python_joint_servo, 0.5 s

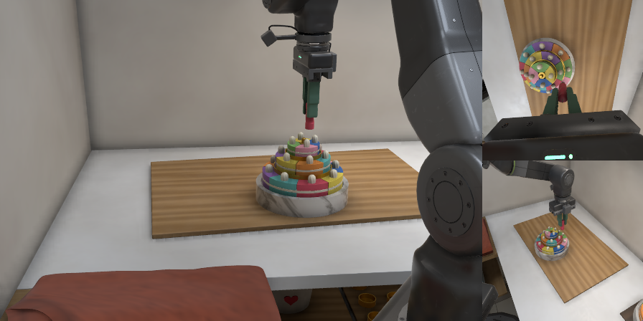R joints 33 39 75 0 66 -80, 481 -348 180, 0 0 -100, 73 -68 0, 16. Torso joints 445. Base. Camera -46 599 462, 56 -76 -34, -80 -59 0
arm.servo_j([0.569, 0.673, 1.304, -0.004, 1.159, -1.390])
arm.gripper.move(0.016)
torso.move(0.445)
base.move(0.000, 0.000, 0.000)

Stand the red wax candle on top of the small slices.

arm.servo_j([0.499, 0.573, 1.438, 0.000, 1.133, -1.321])
arm.gripper.move(0.000)
